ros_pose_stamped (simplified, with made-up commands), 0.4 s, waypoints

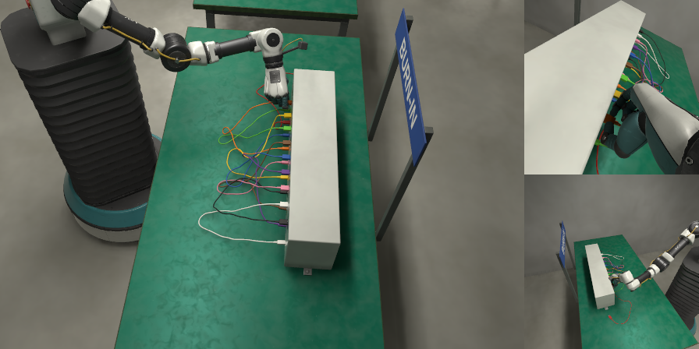R 547 -489 112, 25 -11 -96, -51 -86 -3, 5, tips 19 32 108, 18 58 109, 6 45 63, -10 43 55, -22 42 50. Base. Camera -98 -1458 1344, 29 50 -82, 88 -46 3
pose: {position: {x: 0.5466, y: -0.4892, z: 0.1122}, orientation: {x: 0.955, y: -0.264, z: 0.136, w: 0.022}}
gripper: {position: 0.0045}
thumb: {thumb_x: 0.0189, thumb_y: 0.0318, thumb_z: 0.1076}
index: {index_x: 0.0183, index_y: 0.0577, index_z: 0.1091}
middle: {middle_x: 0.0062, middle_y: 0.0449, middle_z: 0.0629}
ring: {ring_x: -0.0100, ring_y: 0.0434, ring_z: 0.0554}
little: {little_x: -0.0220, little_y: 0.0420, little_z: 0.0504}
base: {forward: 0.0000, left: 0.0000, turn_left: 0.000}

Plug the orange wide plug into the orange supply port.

pose: {position: {x: 0.5493, y: -0.4911, z: 0.1122}, orientation: {x: 0.953, y: -0.263, z: 0.145, w: 0.027}}
gripper: {position: 0.0000}
thumb: {thumb_x: 0.0192, thumb_y: 0.0496, thumb_z: 0.0946}
index: {index_x: 0.0232, index_y: 0.0364, index_z: 0.0929}
middle: {middle_x: 0.0063, middle_y: 0.0449, middle_z: 0.0630}
ring: {ring_x: -0.0102, ring_y: 0.0432, ring_z: 0.0556}
little: {little_x: -0.0217, little_y: 0.0420, little_z: 0.0504}
base: {forward: -0.0001, left: 0.0000, turn_left: 0.000}
